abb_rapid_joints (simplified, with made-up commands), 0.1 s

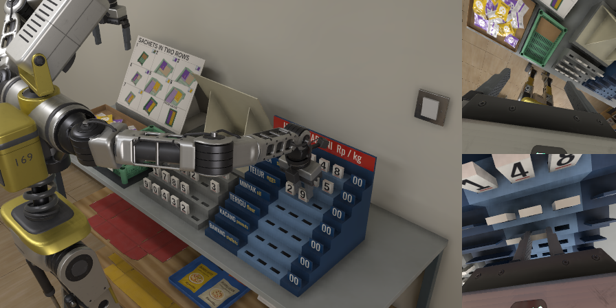R joints 98 65 -114 70 99 -60 3, 528 -484 171, 26 1 -97, 1 -100 -1, 29. L joints 133 45 -101 93 -58 108 -112, 403 220 469, 0 0 -100, 30 -95 0, 110. Torso joints 476. Base. Camera -445 -1208 1043, 59 61 -53, 71 -70 -2
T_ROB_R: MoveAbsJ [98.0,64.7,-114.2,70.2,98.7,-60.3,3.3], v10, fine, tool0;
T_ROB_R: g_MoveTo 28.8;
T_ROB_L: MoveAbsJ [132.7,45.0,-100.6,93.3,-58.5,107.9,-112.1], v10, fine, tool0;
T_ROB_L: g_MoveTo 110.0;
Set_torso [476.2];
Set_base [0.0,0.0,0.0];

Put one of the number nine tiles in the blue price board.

T_ROB_R: MoveAbsJ [97.6,64.6,-114.1,70.1,98.7,-59.8,3.2], v30, fine, tool0;
T_ROB_R: g_MoveTo 18.9;
